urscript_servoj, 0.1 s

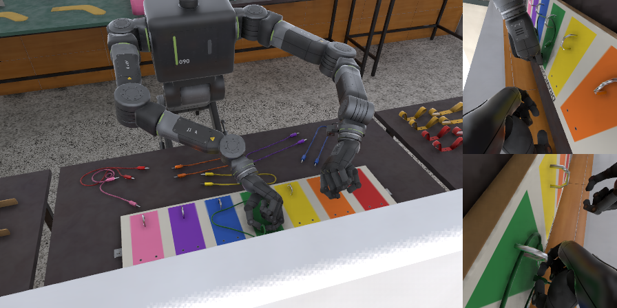R joints 88 4 -97 58 23 -39 7, 744 34 29, 75 -36 -56, 42 91 -2, 1, tips 15 34 107, 19 55 108, 7 45 63, -10 43 56, -22 41 51. L joints 85 41 -75 66 95 -38 -79, 740 250 86, 69 14 -71, -20 98 0, 14, tips 17 -26 106, 17 -67 108, 6 -44 74, -10 -40 66, -22 -39 59. Torso joints 193. Base. Camera 1253 -177 748, -74 19 -65, 26 96 -1
servoj([1.5294, 0.0727, -1.6925, 1.0163, 0.3963, -0.6765, 0.1143]) # right
rq_move(253) # right
set_thumb([0.015, 0.034, 0.107]) # right
set_index([0.019, 0.055, 0.108]) # right
set_middle([0.007, 0.045, 0.063]) # right
set_ring([-0.010, 0.043, 0.056]) # right
set_little([-0.022, 0.041, 0.051]) # right
servoj([1.4884, 0.7242, -1.3027, 1.1539, 1.6503, -0.6580, -1.3744]) # left
rq_move(218) # left
set_thumb([0.017, -0.026, 0.106]) # left
set_index([0.017, -0.067, 0.108]) # left
set_middle([0.006, -0.044, 0.074]) # left
set_ring([-0.010, -0.040, 0.066]) # left
set_little([-0.022, -0.039, 0.059]) # left
set_torso([0.193])
set_base([0.000, 0.000, 0.0000])

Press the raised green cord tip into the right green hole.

servoj([1.5283, 0.0736, -1.6928, 1.0177, 0.3923, -0.6774, 0.1172]) # right
rq_move(246) # right
set_thumb([0.015, 0.032, 0.107]) # right
set_index([0.019, 0.056, 0.108]) # right
set_middle([0.007, 0.045, 0.064]) # right
set_little([-0.022, 0.041, 0.052]) # right
rq_move(217) # left
set_index([0.017, -0.068, 0.107]) # left
set_little([-0.021, -0.039, 0.059]) # left
set_base([0.000, 0.000, 0.0004])
